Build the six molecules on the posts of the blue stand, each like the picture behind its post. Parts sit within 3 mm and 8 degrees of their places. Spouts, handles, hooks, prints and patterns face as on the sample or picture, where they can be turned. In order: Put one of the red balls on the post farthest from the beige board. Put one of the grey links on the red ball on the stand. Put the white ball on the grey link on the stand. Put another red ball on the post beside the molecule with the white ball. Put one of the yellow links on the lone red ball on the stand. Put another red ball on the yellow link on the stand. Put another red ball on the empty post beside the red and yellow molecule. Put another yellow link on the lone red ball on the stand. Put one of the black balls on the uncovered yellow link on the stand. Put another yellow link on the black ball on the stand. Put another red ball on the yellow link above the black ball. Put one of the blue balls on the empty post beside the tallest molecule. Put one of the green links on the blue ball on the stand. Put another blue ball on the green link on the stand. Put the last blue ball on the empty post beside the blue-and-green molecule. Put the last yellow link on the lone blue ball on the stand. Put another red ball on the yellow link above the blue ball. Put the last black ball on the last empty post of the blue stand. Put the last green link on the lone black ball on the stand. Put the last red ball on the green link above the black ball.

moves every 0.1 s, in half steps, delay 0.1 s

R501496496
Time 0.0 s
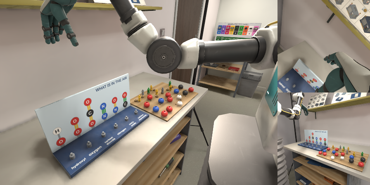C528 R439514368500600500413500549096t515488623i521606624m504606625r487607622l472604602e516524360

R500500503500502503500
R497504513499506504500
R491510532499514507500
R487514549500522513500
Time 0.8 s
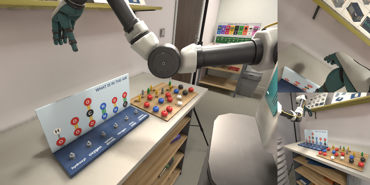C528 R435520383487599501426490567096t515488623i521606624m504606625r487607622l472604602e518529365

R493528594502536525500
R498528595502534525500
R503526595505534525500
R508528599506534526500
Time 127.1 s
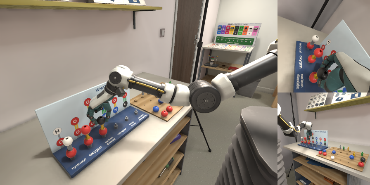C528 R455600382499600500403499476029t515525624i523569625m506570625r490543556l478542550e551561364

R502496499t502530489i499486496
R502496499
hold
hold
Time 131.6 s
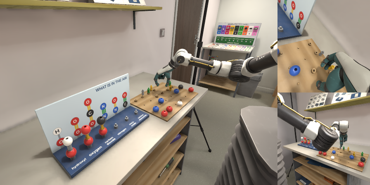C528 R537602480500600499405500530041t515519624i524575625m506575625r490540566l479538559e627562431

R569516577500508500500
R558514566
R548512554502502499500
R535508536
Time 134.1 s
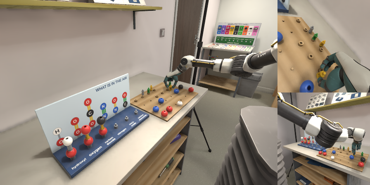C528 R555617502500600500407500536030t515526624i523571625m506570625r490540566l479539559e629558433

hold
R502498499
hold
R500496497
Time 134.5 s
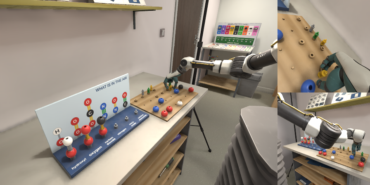C528 R555619502500600500407500536035t515522625i523571626m506572625r490540566l479539559e628559433

hold
Rt500513500i500488500m500488500
hold
Rt500512500i500488500m500488500
Rt501507498i500496499m500498499
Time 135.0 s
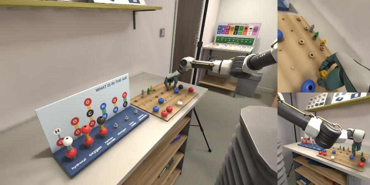C528 R555619502500600500407500536024t515527625i524566626m506566626r490540566l479539559e628559433

Rt502514495i499494497m500495497r500500497l500500498
Rt502520492i498492496m499493495
R500490497i498490496m499491496r500500497l501500497
R500480497t502518493r500500497
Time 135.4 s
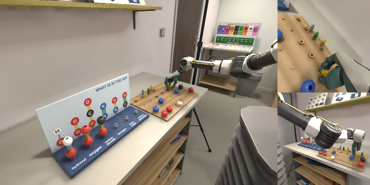C528 R555619502500600500407500536011t515535624i524561625m506561625r490540564l479539558e628559433

R496468493r500500497l501501498
R490464482i498489496r500500497l500500498
R476466465m500491496r500500497l500500498
R459470448500498500500
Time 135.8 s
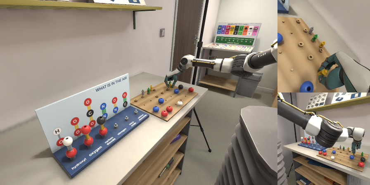C528 R554615501500600500407500536011t515535623i524561625m506561625r490540561l479540555e630557434

R443474431500494500500r500501497l500501498
R430474415500492500500
R425474409500490500500
R423474408498488501500t501518493r500501499l500501498
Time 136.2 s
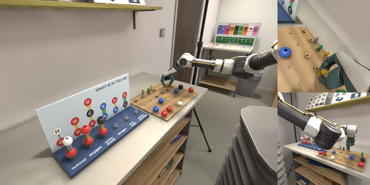C528 R544610489500600500406500533011t515535624i523560625m506561624r490541558l479540553e630560432

R425476409498486501500
R425476409500486500500
R423476408500484500500t501518494r499501499
R423474408500484500500
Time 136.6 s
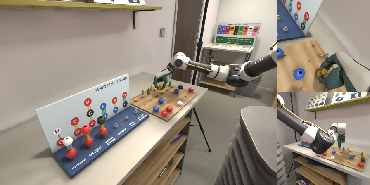C528 R530606472500600500403500525011t515535623i523560625m506561624r490541557l478541551e621569426

R425476406500482500500
R425476406500482500500
R425476406500482500500
R425476406500482500500
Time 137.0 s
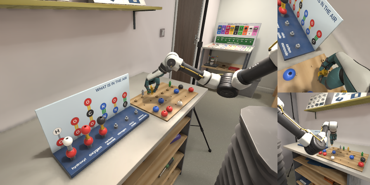C528 R515601454500600500401500514011t515535624i523560625m506561624r490542556l478541551e605578415

R425476406500482500500
R426476408500482500500
R426474408500482500500
R426474408500482500500
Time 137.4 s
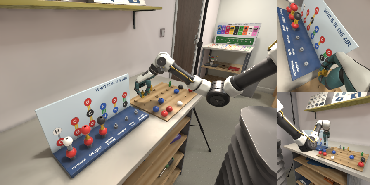C528 R500597437500600500400500502011t515535624i523560625m506561624r490542556l478541551e587580402

R426476408500482500500
R426476408500484500500
R426476408500484500500
R426474408501486502500
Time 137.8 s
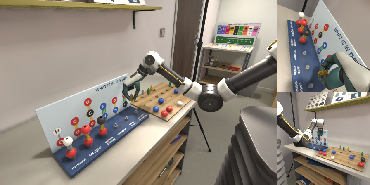C528 R485593419500600500401500490011t514535624i523560625m506561624r490542556l478541551e571577388

R426474408501486502500
R426476408501488502500
R427478409500490500500
R430480413500492500500
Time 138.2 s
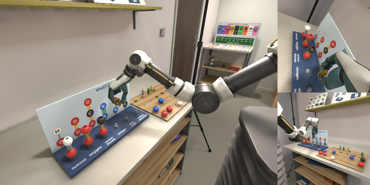C528 R471589402500600500402500480011t514535624i523560625m506561624r490542556l478541551e559570375

R439482423500494500500
R449486436
R462490451
R475496464500500503500
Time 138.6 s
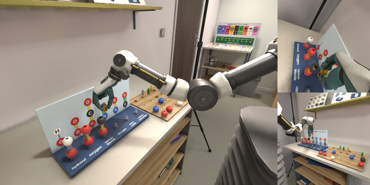C528 R458586387501600500403501476011t514535624i523560625m506561624r490542556l478541551e551560367

R486498477
hold
hold
hold
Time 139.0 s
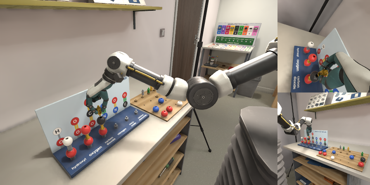C528 R454586382500600500403500476011t514535624i523560625m506561624r490542556l478541551e549558364

hold
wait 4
R503504497
R505510496
R505512496
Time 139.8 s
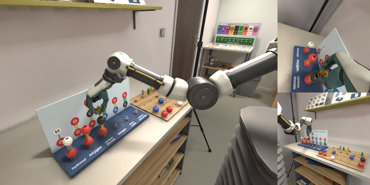C528 R454587382500600500403500476011t514535624i523560625m506561624r490542556l478541551e549558364

R503510497
R502510496
R502510496
R503508497
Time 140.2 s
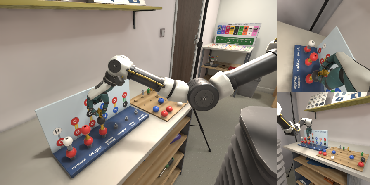C528 R455589382499600500403499476011t514535624i523560625m506561624r490542556l478541551e550559364

hold
hold
R502506499500500497500
hold
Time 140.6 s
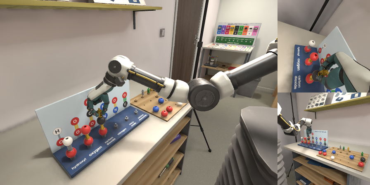C528 R455590382499600500403499476011t514535624i523560625m506561624r490542556l478541551e550559364

hold
hold
R502508496
R502514496
R503518497
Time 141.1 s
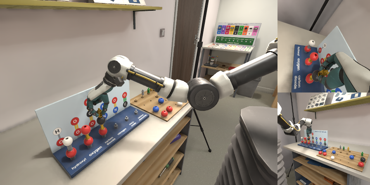C528 R454590382500600500403500476011t514535624i523560625m506561624r490542556l478541551e550559364

R504520499
R504520499
hold
R503506497
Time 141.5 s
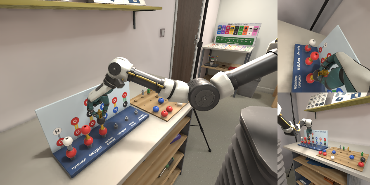C528 R454592382499600500403499476011t514535624i523560625m506561624r490542556l478541551e550559364

R503500497
R502498496
hold
Rt500518493m500492497r500501500
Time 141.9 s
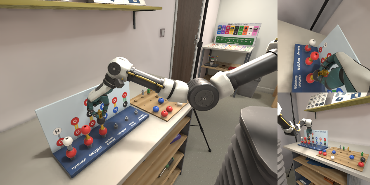C528 R454592382500600500403500476011t514535624i523560625m506561624r490542556l478541551e550559364

hold
hold
hold
hold
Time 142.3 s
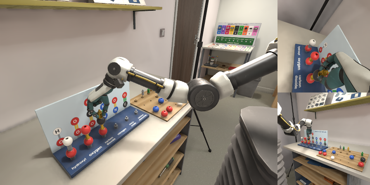C528 R455592382500600500403500476011t514535624i523560625m506561624r490543556l478541551e550559364

R503498497t501509497i499495498m500496498
R503496497t501500500i500500501m500499500
Rt500498500i500502500m500502500
R500492497t500496500i500504500m500504500
R500482497t500489500i500511500m500511500r500499502l500499501
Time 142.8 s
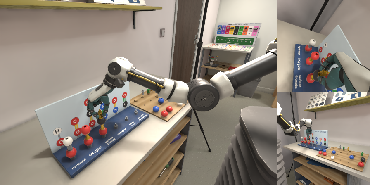C528 R455591382500600500403500476014t514533624i523561625m506562625r490543556l478541551e550559364

R502470499t501482500i500518500m500518500r500498504l501497503
R504454499t501486500i500513500m500513500r500499503l501498505
R508446501m500506500r500499506
R523446512500502500500
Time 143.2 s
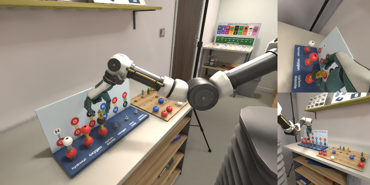C528 R455588382500600500403500476040t514520624i523575625m506575625r490541559l478539553e550558364

R543458527500504500500r500499505l500501503
R570474543500508500500r500500502l500500504
R587490552500512500500r500500502l500500502
R598506559500516500500l500500501
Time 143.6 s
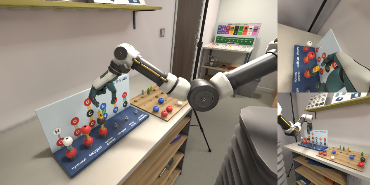C528 R462579387500600500402500479048t515515624i523578625m506578625r490540565l478540558e552562366

R599516560500518500500l501500501
R599524560500522497500
R598528559500524497500
R598534559500524497500
